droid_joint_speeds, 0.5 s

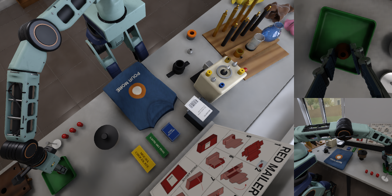R joints 69 80 27 39 -34 48 -168, 407 -673 40, 14 -26 -95, -87 -49 0, 33. Torso joints 355. Base. Camera 651 -308 759, -29 22 -93, 68 73 -4

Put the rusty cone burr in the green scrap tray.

[0.00, 0.03, 0.00, -0.02, 0.00, -0.01, 0.00, 0.82, 0.000, 0.000, 0.000, 0.000]
